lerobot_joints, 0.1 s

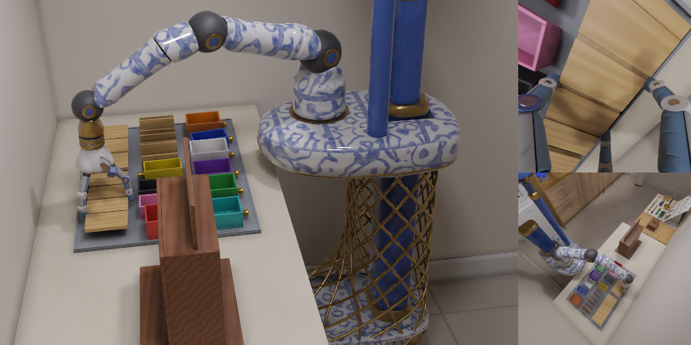R joints -25 63 -15 60 16 57 8, 647 183 846, 2 1 -100, 100 2 2, 124, tips 0 -76 147, 57 35 149, -57 35 149. Torso joints 557. Base. Camera 430 1881 1871, -9 -86 -50, -99 12 -3
{"j1.pos": -24.7, "j2.pos": 63.5, "j3.pos": -15.1, "j4.pos": 59.8, "j5.pos": 15.9, "j6.pos": 57.2, "j7.pos": 8.4, "grip.pos": 87, "thumb_x.pos": 0.0, "thumb_y.pos": -75.8, "thumb_z.pos": 146.7, "index_x.pos": 56.8, "index_y.pos": 35.2, "index_z.pos": 148.9, "middle_x.pos": -56.9, "middle_y.pos": 35.1, "middle_z.pos": 148.9, "t1.pos": 557.4, "forward.pos": 0.0, "left.pos": 0.0, "turn_left.pos": 0.0}

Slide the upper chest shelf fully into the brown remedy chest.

{"j1.pos": -27.1, "j2.pos": 58.9, "j3.pos": -17.6, "j4.pos": 64.4, "j5.pos": 17.7, "j6.pos": 57.8, "j7.pos": 7.5, "grip.pos": 76, "thumb_x.pos": 0.0, "thumb_y.pos": -61.3, "thumb_z.pos": 149.1, "index_x.pos": 47.8, "index_y.pos": 27.2, "index_z.pos": 149.9, "middle_x.pos": -46.9, "middle_y.pos": 27.1, "middle_z.pos": 149.9, "t1.pos": 557.4, "forward.pos": -0.1, "left.pos": 0.0, "turn_left.pos": 0.0}
